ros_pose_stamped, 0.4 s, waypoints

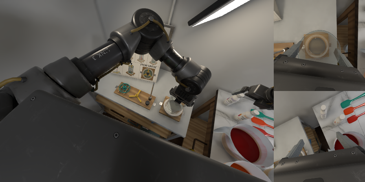R 506 -404 271, 40 -13 -91, -31 -95 0, 110. L 462 -123 159, 36 -15 -92, -37 -93 1, 106. Base. Head 21 59. Camera 113 24 707, 48 19 -86, 36 -93 0
right_pose: {position: {x: 0.5064, y: -0.4037, z: 0.2712}, orientation: {x: 0.964, y: -0.154, z: 0.212, w: 0.034}}
right_gripper: {position: 0.1100}
left_pose: {position: {x: 0.4618, y: -0.1227, z: 0.1590}, orientation: {x: 0.962, y: -0.183, z: 0.197, w: 0.042}}
left_gripper: {position: 0.1065}
base: {forward: 0.0000, left: 0.0000, turn_left: 0.000}
head: {pan: 0.371, tilt: 1.031}

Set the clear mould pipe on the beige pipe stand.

right_pose: {position: {x: 0.5058, y: -0.4041, z: 0.2715}, orientation: {x: 0.964, y: -0.154, z: 0.213, w: 0.035}}
left_pose: {position: {x: 0.4622, y: -0.1225, z: 0.1587}, orientation: {x: 0.963, y: -0.182, z: 0.196, w: 0.040}}
left_gripper: {position: 0.1100}
base: {forward: 0.0000, left: 0.0000, turn_left: 0.001}
head: {pan: 0.372, tilt: 1.028}
